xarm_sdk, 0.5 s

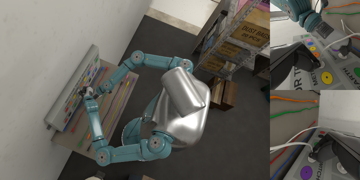R 587 53 80, 78 2 -63, -2 100 1, 0, tips 17 38 124, 17 54 125, 7 45 63. L 598 59 196, 80 0 -60, 0 100 0, 0, tips 15 -39 124, 17 -50 125, 7 -43 68. Base. Camera 224 421 1346, 3 -42 -91, -92 -37 14
right.set_servo_cartesian([586.8, 52.9, 79.7, 179.1, 51.1, -179.8])
right.set_gripper_position(0)
right.move_thumb(17.1, 37.6, 123.8)
right.move_index(16.5, 54.2, 125.4)
right.move_middle(6.6, 44.9, 63.2)
left.set_servo_cartesian([598.4, 58.8, 196.3, -179.8, 53.1, 179.9])
left.set_gripper_position(0)
left.move_thumb(15.5, -39.2, 124.0)
left.move_index(16.9, -49.8, 125.0)
left.move_middle(6.6, -43.5, 67.9)
base.move(0.0, 0.0, 0.0)

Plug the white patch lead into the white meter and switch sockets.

right.set_servo_cartesian([542.4, -4.1, 100.3, 179.0, 48.3, -184.4])
right.set_gripper_position(58)
right.move_thumb(15.6, 31.7, 124.7)
right.move_index(15.9, 61.8, 125.3)
right.move_middle(6.6, 43.8, 74.0)
left.set_servo_cartesian([547.1, 104.6, 200.2, -179.5, 48.9, 184.4])
left.set_gripper_position(47)
left.move_thumb(15.5, -31.5, 124.2)
left.move_index(15.6, -61.3, 125.1)
left.move_middle(6.6, -43.5, 73.9)
base.move(0.0, -0.1, 0.0)
